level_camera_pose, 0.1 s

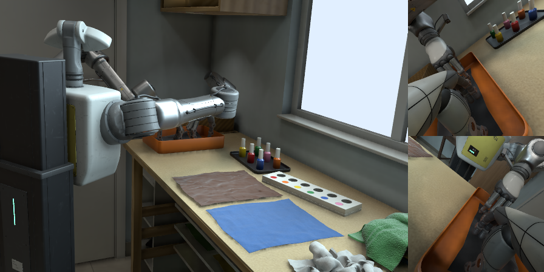R 16 479 1828, 0 100 0, -89 0 -45, 55, tips 13 15 134, 25 87 136, 7 87 135, -11 87 131. L -119 478 1754, 0 100 0, -89 0 -45, 55, tips 13 -15 134, 25 -86 135, 6 -87 135, -11 -87 131. Base. Camera 517, 1 25 97, 100 -5 0
R504620707500600500411500455055t500500500i500500500m500500500r500500500 L470620689500600500411500455055t500500500i500500500m500500500r500500500 B500500500

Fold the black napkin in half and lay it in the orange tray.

R504621707500600500411500455055 L470621688500600500411500455055
